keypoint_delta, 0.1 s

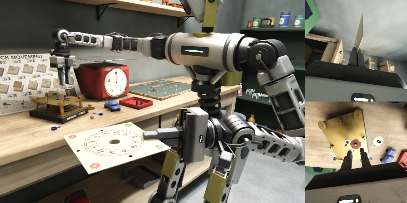R -403 214 1037, 0 100 0, 41 0 91, 24. L -1 202 431, -97 0 -24, 0 -100 0, 1. Base. Camera 370, 1 27 96, 100 -3 0

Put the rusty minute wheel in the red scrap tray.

R499509500500500499500500499 L500500500500503501500494500
